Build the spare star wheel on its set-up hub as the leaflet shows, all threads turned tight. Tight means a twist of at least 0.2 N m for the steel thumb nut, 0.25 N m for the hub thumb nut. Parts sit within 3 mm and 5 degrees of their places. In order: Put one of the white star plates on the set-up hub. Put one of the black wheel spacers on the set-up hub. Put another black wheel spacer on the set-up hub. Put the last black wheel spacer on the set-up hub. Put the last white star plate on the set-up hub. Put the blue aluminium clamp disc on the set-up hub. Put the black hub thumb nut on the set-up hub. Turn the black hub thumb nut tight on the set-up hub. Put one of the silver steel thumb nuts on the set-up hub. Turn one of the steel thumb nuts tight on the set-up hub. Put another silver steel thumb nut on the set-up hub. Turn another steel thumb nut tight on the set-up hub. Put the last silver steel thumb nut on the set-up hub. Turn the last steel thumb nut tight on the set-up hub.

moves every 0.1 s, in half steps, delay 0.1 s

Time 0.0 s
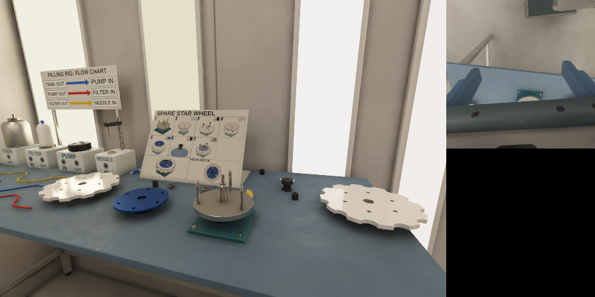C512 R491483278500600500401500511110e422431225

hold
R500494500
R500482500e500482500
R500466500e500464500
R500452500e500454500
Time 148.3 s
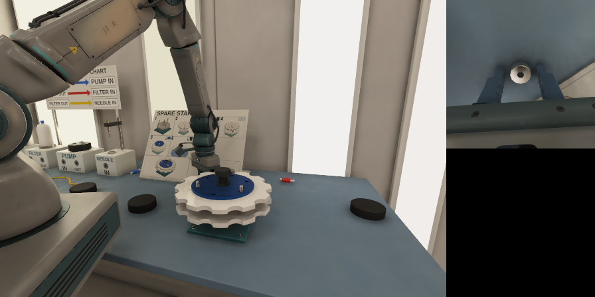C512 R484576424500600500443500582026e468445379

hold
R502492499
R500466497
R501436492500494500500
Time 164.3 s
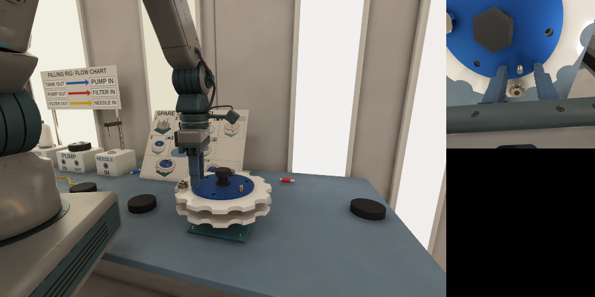C512 R484547373500600500504500400035e463423318

R498500501
hold
R500500500500510500465
R500500500500550500500
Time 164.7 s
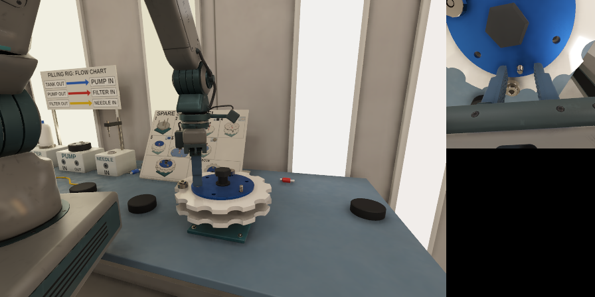C512 R484547373500600500509500400035e463423319

R500500500500596500500
R500500497498620501500
R500500497498624501500
R500500497498624501500e475488533
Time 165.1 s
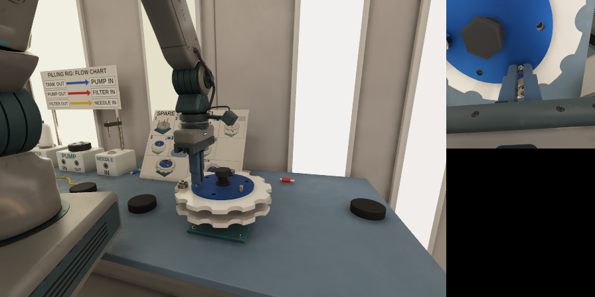C512 R484547373500600500445500417007e457419327

R502500499500626500500
R502500499500626500500
R502500499500624500500
R503500500500624500500
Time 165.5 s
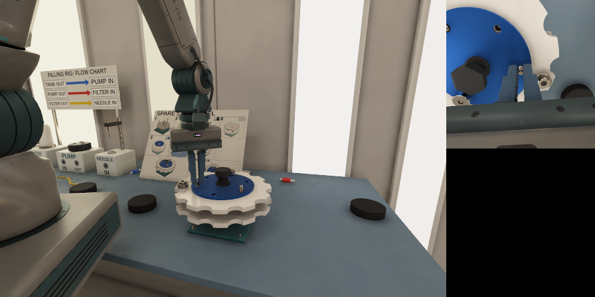C512 R484547373500600501400500491007e452417333

R503500500498624501500e487496526
R504500502500626500500
R506500501500626500500
R507500499499626498500
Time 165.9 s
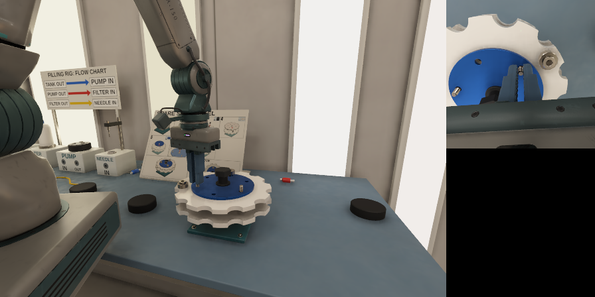C512 R483547373500600501431499572008e449416338

R507502499500626500500e490498520
R509502498499626498500
R508502497499626498500
R509502495500626500500
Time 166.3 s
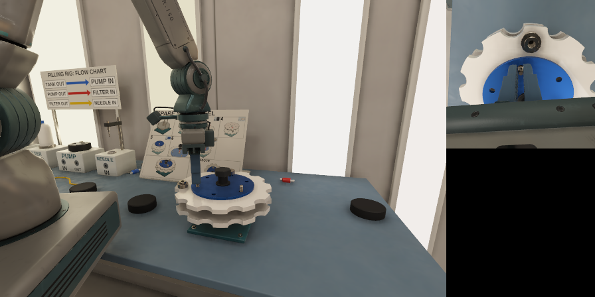C512 R483547374500600500513500599007e446416343

R506502495500626500500e491500515
R505502493499624498500e491500515
R503502495499624498500e490500516
R503502495499626498500
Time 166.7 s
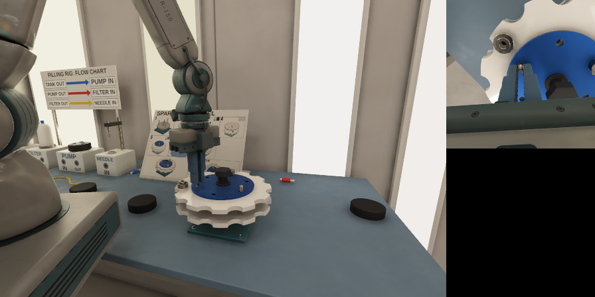C512 R484547374500600501586500552007e444416346

R505502496500626500500
R504502499499626498500
R506502501499608498528
R507502499500526497500
